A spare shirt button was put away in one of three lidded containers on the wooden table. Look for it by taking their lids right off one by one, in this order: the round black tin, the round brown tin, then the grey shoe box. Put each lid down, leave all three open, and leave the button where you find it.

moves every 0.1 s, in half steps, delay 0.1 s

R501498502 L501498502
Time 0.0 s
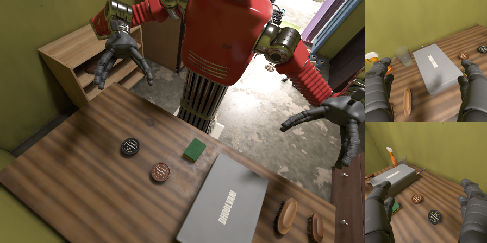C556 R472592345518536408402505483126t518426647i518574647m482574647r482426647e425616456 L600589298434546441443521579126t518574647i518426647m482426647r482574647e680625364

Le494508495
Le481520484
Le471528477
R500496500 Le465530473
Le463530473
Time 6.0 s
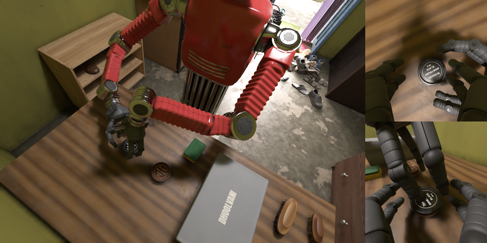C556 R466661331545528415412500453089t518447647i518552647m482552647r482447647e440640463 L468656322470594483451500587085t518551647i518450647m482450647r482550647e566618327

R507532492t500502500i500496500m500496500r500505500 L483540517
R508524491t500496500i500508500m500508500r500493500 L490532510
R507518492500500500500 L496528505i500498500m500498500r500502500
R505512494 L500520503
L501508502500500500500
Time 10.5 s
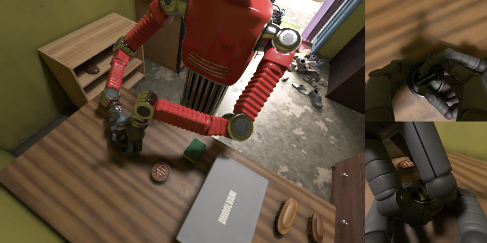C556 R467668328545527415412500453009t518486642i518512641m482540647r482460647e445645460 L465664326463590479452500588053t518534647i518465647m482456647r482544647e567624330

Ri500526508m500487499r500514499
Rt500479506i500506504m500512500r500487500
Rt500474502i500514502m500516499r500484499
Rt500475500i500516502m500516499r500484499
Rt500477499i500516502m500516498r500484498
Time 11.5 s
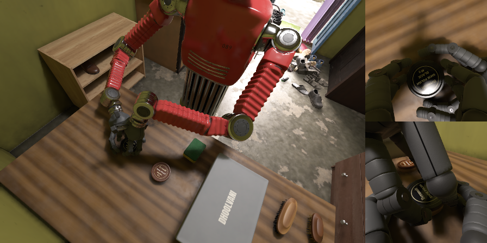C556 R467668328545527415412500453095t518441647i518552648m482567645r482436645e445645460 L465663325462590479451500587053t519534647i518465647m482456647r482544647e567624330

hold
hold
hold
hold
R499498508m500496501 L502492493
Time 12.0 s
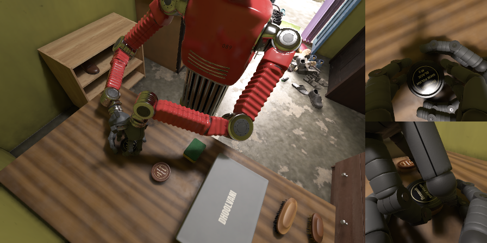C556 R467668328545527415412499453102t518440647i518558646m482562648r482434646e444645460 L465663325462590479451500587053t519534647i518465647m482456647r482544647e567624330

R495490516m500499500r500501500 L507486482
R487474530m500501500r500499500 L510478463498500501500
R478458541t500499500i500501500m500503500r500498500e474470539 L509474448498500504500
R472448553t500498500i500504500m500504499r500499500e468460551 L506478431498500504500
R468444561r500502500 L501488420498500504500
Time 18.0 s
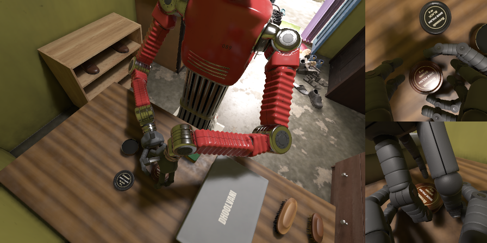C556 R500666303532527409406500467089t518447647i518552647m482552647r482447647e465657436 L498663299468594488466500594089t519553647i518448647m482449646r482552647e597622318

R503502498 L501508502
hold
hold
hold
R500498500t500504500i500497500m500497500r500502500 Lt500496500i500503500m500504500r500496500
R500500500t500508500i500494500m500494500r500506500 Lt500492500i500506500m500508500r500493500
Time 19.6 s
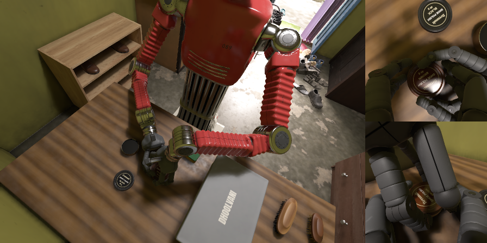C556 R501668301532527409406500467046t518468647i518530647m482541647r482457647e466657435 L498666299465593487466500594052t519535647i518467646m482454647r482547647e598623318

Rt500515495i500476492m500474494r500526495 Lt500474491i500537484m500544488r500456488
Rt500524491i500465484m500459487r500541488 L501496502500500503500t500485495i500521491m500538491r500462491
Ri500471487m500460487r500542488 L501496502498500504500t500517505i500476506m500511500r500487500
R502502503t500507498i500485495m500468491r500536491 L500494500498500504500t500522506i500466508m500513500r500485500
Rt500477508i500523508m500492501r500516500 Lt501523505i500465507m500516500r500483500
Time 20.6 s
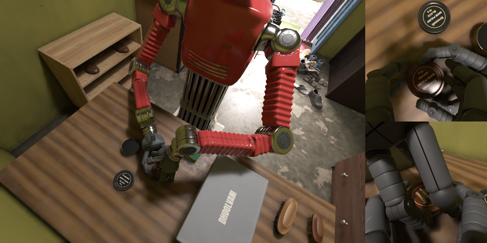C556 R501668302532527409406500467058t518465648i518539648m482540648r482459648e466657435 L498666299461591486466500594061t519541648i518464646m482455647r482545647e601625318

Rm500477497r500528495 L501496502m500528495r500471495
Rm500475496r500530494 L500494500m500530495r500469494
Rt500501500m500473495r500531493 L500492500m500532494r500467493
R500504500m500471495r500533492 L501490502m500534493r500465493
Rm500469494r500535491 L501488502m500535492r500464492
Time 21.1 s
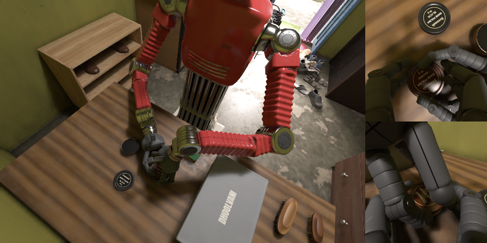C556 R501668302532527409406500467044t518470647i518530647m482540648r482460648e466657435 L498666299460591486466500594052t519534647i518466646m482455647r482544647e602625318

Rm500468493r500537490 L501486502m500537491r500462491
Rm500466492r500538489 L501484502m500539491r500461490
R500506503m500464491r500540488 L501484502m500541490r500459489
Rm500462490r500541487 L501490502m500542489r500457488
Rm500460489r500542486 Lm500544488r500456488
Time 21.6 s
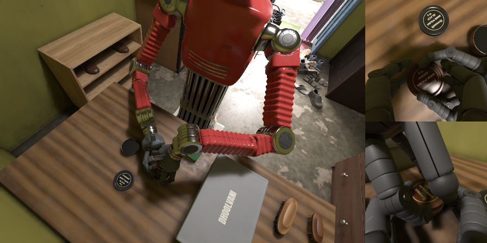C556 R501668301532527409406500467043t518471647i518530647m482540648r482460648e466657435 L498663299460590485466500594052t519534647i518466646m482456647r482544647e602624318

Rt500503500i500495499m500477495r500526494 Lm500546487r500454487
Rt500512497i500482495r500524494 Lm500547486r500453486
Rt500520494i500471490m500468491r500532491 Lm500548486
Rt500514495i500476492m500470493r500530492
R500504503t500474503i500515503m500515499r500485499 Lt500500499
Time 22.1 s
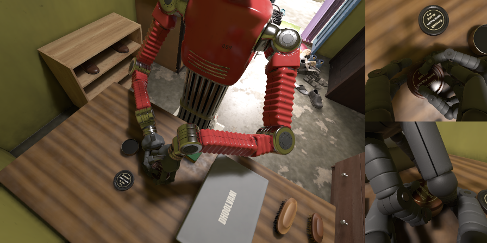C556 R501668301532527409406500467012t518485643i518513642m482540647r482460647e466657435 L498663299460591486466500594052t518534647i518466646m482456647r482544647e602624318

Rt500476505i500515505r500484500
Rt500475503i500515504m500516499r500484499
Rt500478499i500516502m500516498r500484498 L500498500
Rt500481500i500516502m500515498r500484497 Lt500499500
Rt500486500i500516502m500511499
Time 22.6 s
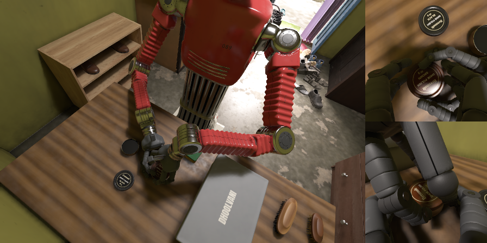C556 R501668301532527409406500467062t518452647i518531647m482556646r482443646e466657435 L498663299460591485466500594053t518534646i518466646m482456647r482544647e602624318

Rt500492500i500516500m500505500r500493499
hold
hold
hold
hold
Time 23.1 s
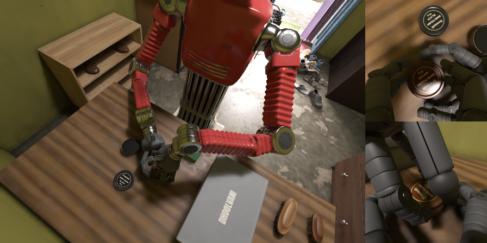C556 R501668301532527409406500467093t518441647i518550647m482562646r482435645e466657435 L498663299460591485466500594052t518534646i518466646m482456647r482544647e602624318

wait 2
R499498508i500505500m500497501r500505502 L501492492
R495490516i500501500m500499500r500501500 L501484482498500501500
R490474530m500501500r500499500 L500476460498500504500
R485458543t500499500i500499500r500497499 L496474444499500506500
R481448559t500497500i500507500m500505500r500496500 L485480426499500506500
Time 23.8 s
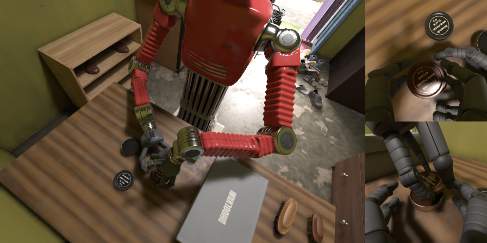C556 R499665306532528409406500467096t518440647i518553647m482562646r482436646e465657438 L498660293459590485466500594054t518536646i518466646m482456647r482544647e602622317

R478442568t500497500i500503500m500503500r500498500e466492558 L473490413496498505500
R476446565i500507500m500501500r500501501e466490555 L467506422496498505500
R480454554m500497500r500504501e472488546 L470516433496500505500
R489470538r500504501e481492531 L483530453
R493478525t500501500r500504500e485494521 L490536473
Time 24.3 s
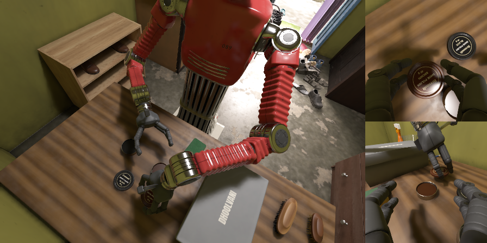C556 R494653321532528409406500467107t518437647i518561647m482563646r482435646e458655451 L491662274455588484466500594052t518534646i518466646m482456647r482544647e593618316

R498490511r500502500 L496532491
L500522497
hold
hold
L501498502
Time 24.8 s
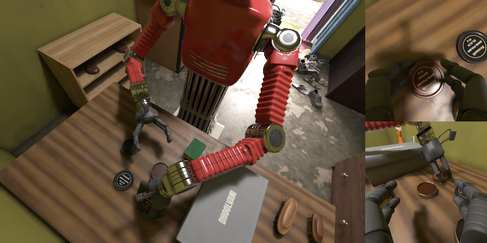C556 R494651323532527409406500467106t518438646i518561647m482562646r482438646e456655454 L490668272455588483466500594052t518534646i518466646m482456647r482544647e590620318

hold
hold
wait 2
Lt500507500i500493500m500533494r500467494
Lt500520500i500484500m500486499r500514499
Li500484500m500484498r500516498
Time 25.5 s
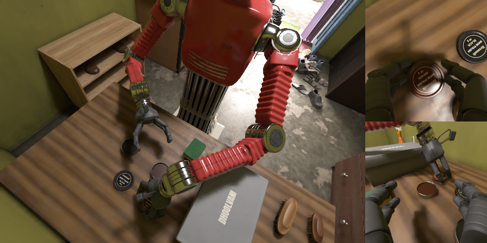C556 R494651323532527409406500467106t518438646i518561647m482562646r482438646e456655454 L490668272455588483466500594058t518537646i518463646m482455647r482544647e590620318

Li500486500m500484498r500516498
Lm500489499r500511499
Lm500500501r500500501
Lm500505501r500496501
Lr500494501
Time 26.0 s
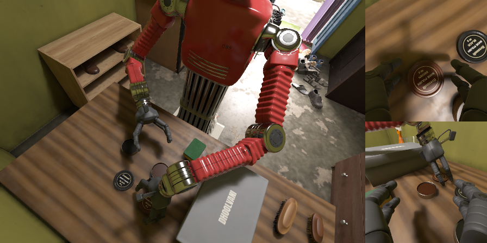C556 R494651323532527409406500467106t518438646i518561647m482562646r482438646e456655454 L490668272455588483466500594091t518554646i518447647m482440646r482559646e590620318

Lm500504500r500496500
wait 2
R500494503t500503500i500498499m500495500r500505500 L505488506501498502500t500502500i500498500m500499500r500501500
R500488503502502499500t500504500i500496499m500494500r500506500 L511478512502498503500r500502500
R501478502504502495500t500504500 L520458520504498505500i500498500
R504470499505502494500t500503500i500497500 L529442529508496507500
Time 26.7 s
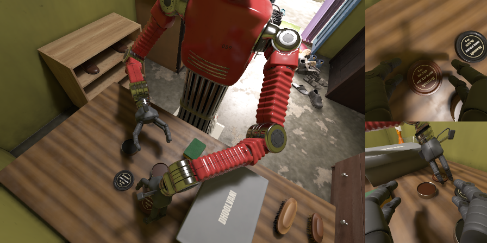C556 R493650323531528409405500467102t518441646i518559646m482559646r482441646e456655454 L491666273454587484465499594094t518555646i518445647m482445647r482555647e592620317

R506462495508504491500t500500501i500496501m500495501r500505501 L536424538509494508500e552498494
R512458493512504489500t500506501i500487501m500487501r500513501 L542416544510494510500
R518454487513506488500t500501500i500500501m500500501r500500501 L548408542511494512500
R526454481514506485500i500503500m500503500r500497500 L556410538514492512500
R531460475515506484500 L566412528514492512500
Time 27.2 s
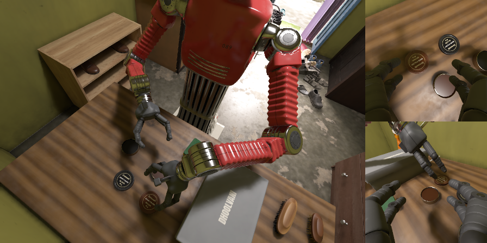C556 R495642321531532411405512471087t518446647i518550647m482549647r482451647e459655447 L500648282448584487461489591095t518555646i518445647m482444647r482556647e606618315

R534470472515506484500 L575418517514494512500
R537474470515506484500 L586426501514494512500
R542478466517506483500 L593436488514492512500
R547480460517508483500 L599446476514492512500
R552484459517508483500 L600452471514494512500
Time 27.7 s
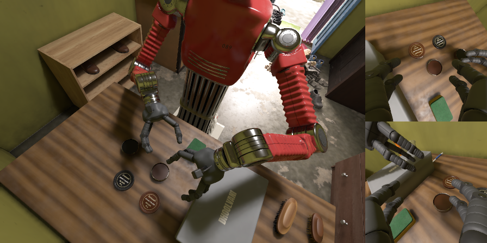C556 R504635313532540414407530479096t518444647i518556647m482555647r482445647e467655430 L520628285440579493456475586095t518556646i518445647m482444647r482556647e626614315

R554486458517506485500e541488435 L599456466511494512500
R554486455517506485500e541482435 L601456465511492512500
R554486455515506484500e545482440 L601458465513494510500
R555486457517506483500 L601456465513494510500
R552486456517506483500 L601456465511494512500
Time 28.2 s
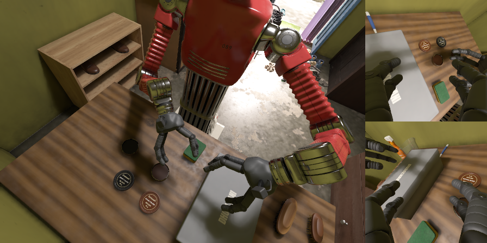C556 R518632302534547418412546490096t518444647i518556647m482555647r482445647e479652413 L546617276432573497454461580095t518556646i518445647m482444647r482556647e647608320

R552486456515506484500 L598460468511492512500
R552488456515508484500 L603468464512492513500
R550486460514508485500 L599488462515492514500
R545488464512506486500e536470461 L582526459516490515500
R539490469512504489500e515468467 L557562463516490515500
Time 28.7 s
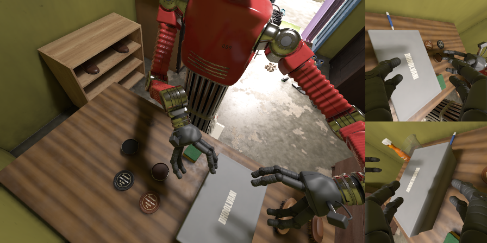C556 R531629290537553424420560503096t518444647i518556647m482555647r482445647e492645399 L572609266424565501455446571095t518556646i518445647m482444647r482556647e661603326

R531490475510504490500e504470472 L529578471514492512500
R525492479507504492500e501476477 L512574479509494508500
R516494488504502495500 L502552489505496506500
R510494493502500496500 L499530496502496503500
L500512500
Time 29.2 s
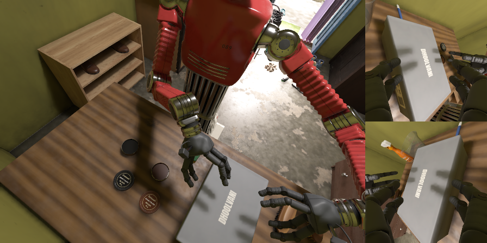C556 R539628283539556427425565510096t518444647i518556647m482555647r482445647e494638392 L579625259418557502457435562095t518556646i518444647m482444647r482556647e663609330

hold
hold
L501498502
R501498502 L501500502
R501506502 L501506502
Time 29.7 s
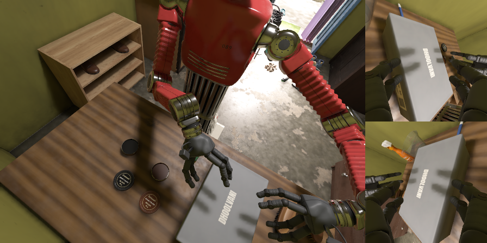C556 R539628283540556427426566510096t518444647i518556647m482555647r482445647e495638392 L579627258417556501456434561095t518556646i518444647m482444647r482556647e663609330

R500516503 L500516503
R500534503 L500532503
R500546500501502502500 L498546501
R506552498 L495552504
R509550496 L492552506
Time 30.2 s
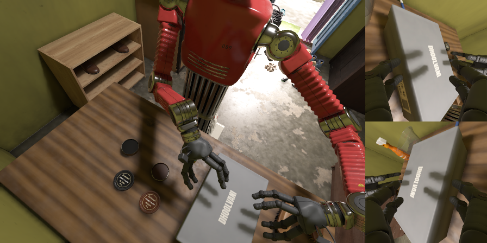C556 R539636283539556427426566512096t518444647i518556647m482555647r482445647e495641394 L579636259417556501456434561095t518556646i518444647m482444647r482556647e662612331

R515536494 L487538510
R518522491e507500500 L482522513500500500500
R522508489e501490492 L479508515
R522500489e499486488 L481502514e494512502
R520496490e498486487 L480496513
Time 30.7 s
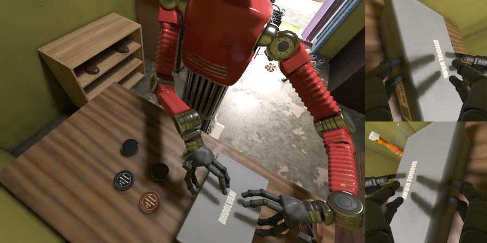C556 R544643280539556427426566512096t518444647i518556647m482555647r482445647e497642395 L574643261417556502456434561095t518556646i518444647m482444647r482556647e662616333

R518498491e499488488 L482496513
R518498491e501492492 L484500512
R518500494497498500500i500495501 L484502512500502503500i500506501m500506501
R518502497491498502500i500493501m500494501 L490504513494502509500i500508502m500508502
R516504501484496505500i500490502m500492502 L492504513490504513500i500510502m500510502
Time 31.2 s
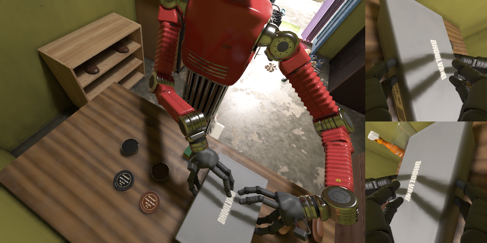C556 R546643279536557426424564512103t518444647i518563645m482562645r482445647e497639393 L572643263418557499455436562103t518556646i518437645m482437645r482556647e662617333

R515504504479496505500i500488502m500490502 L493506515485504513500i500513503m500512503
R515504504478496507500i500487502m500489502 L493506515483504515500i500515503m500513503
R515502504478496507500i500485503m500488503 L493506515485504516500i500516502m500514503
R517502503479496505500i500484503m500488503 L492506513486504515500i500518502m500515503
R516500501i500483503m500487503 L491504512493504510500i500518502m500515503
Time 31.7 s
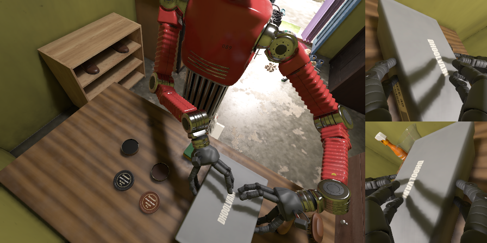C556 R547644280531549419418557503103t518444647i518563645m482561645r482445647e497644397 L573644264413549491461443572102t518556646i518437645m482439645r482556647e667619339

Ri500482502m500486503 L490502510499504508500i500519502m500516503
Ri500481502m500486503 Li500519502m500516503
Ri500480502m500485503 Li500520502m500516502
R514498499i500479502m500485503 Li500520502m500516502
R505500504i500479502m500484503 L498502504i500521502m500517502
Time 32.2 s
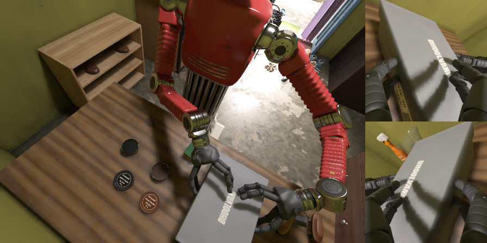C556 R546645280530547417417556502101t518444647i518561646m482559646r482445647e497646399 L574644264412547489461444574100t518556646i518440646m482441646r482556647e668620341

R494500509i500479502 L509504498i500521502
R487498512500496493500i500480501m500486502 L514502492507504502500i500520501m500515502
R481492511504496492500m500490501e476498505 L516496488509504498500
R484484505516498491500i500490500m500495500e479480485 L509486488516504491500i500509500m500505501
R488478497527498490500i500497500m500502500 L499478488523504481500i500502500m500499500
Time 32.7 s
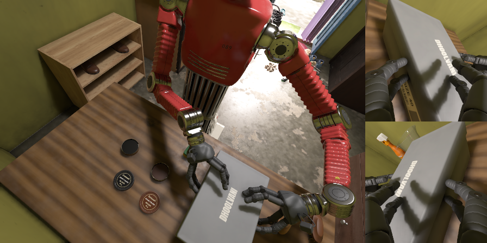C556 R543645283533548419419558502082t518444647i518542647m482545648r482444647e494647401 L577645262413548493462441572081t518556646i518458647m482456648r482556647e667620339

R494474492533496491500i500509500m500510499 L494474489524504475500i500493500m500490499
R496474491532494493500i500513500m500511499 L494474492521504475500i500490500m500488498
R500478490531496495500i500513499m500508498 L492478496519504476500i500487499
R504482489529496496500i500509499m500504499 L489480498518504477500i500490499
R509484486526496495500m500502499e504440458 L483484500516504478500
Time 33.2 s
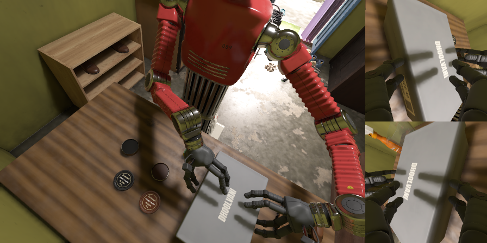C556 R542640281539566436423562517093t518444647i518553647m482554647r482444647e493635390 L576640260425566507451438561091t518556646i518449647m482446647r482556647e659613329

R510488487522498496500e496440461 L482488503513502480500
R512490489516498498500e500454473 L482490506509502488500m500499500
R512494493e508478487 L486494508i500499500
R514494495500500500500 L489496508
R510490497 L492492509500500500500
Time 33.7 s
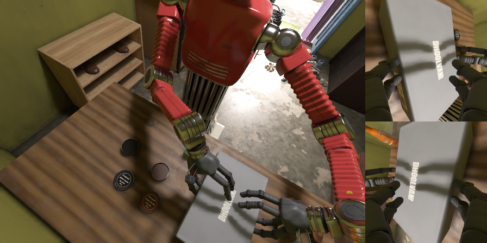C556 R544638278542574447424560524098t518444647i518558646m482558646r482444647e494623382 L572638261433573514445439557097t518556646i518442646m482442646r482556647e651611323

R509486498i500496501 L494488505m500503501
R507478500i500494501m500495501e491486494 L495480504i500505501m500505501
R506468501i500493501m500494502e481476491 L496470505m500506501
R504460499i500492501m500493502e484474489 L496460505i500507501m500507501
R506458501i500492501m500492502 L496458505i500508501m500508501
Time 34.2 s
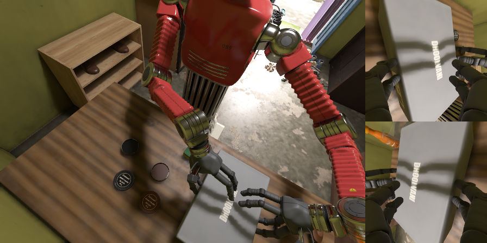C556 R545634277541574446424560524100t518444647i518560646m482560646r482444647e493620381 L571634261434574513444440557100t518556646i518440646m482440646r482556647e651610322

R507460500i500491501m500491501 L496460505m500509501
R507464500i500491501m500491501 L495468504i500509502m500509502
R508474501i500490501m500490501 L495476504m500510502
R508486501 L495488506i500510502m500510502
Ri500490502m500490501 Lm500510501
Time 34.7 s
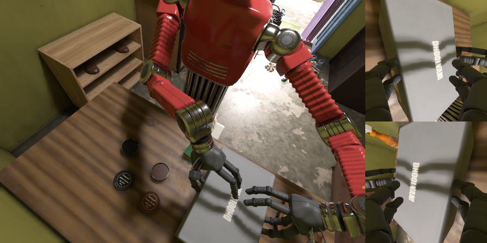C556 R544627277541574447424560525098t518444647i518558646m482558646r482444647e492615379 L572627261434574513444440557098t518556646i518441646m482441646r482556647e650607321

Li500510501m500511501
Rm500490501 L494496505
Ri500490501m500490501 Li500510501
Ri500489501m500490501 Li500510501m500511501
R507494500m500490501 L490498507i500510501
R498494504m500490501 L483498510m500511502
